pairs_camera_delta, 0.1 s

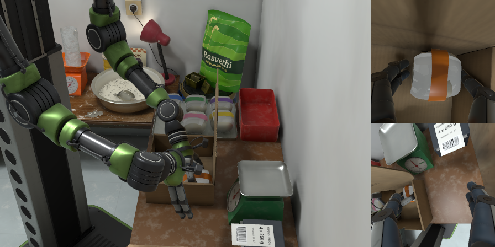R 14 177 1291, 41 56 72, -21 83 -53, 126, tips 0 -75 146, 12 74 147, -12 74 147. L 41 181 1532, 41 82 41, -4 46 -88, 93, tips 0 56 145, 12 -54 147, -12 -54 146. Base. Camera 1098, 0 -80 -60

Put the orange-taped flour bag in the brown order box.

R: position x=+0 y=+0 z=+0 index index_x=+0 index_y=+0 index_z=+0 middle middle_x=+0 middle_y=+0 middle_z=+0 | L: position x=-3 y=-31 z=-20 rotation rx=+0.2 ry=+0.0 rz=+0.4 grip=-1 thumb thumb_x=+0 thumb_y=-1 thumb_z=+0 index index_x=+0 index_y=+0 index_z=+0 middle middle_x=+0 middle_y=+0 middle_z=+0 | base forward=+0 left=+0 turn_left=+0.0
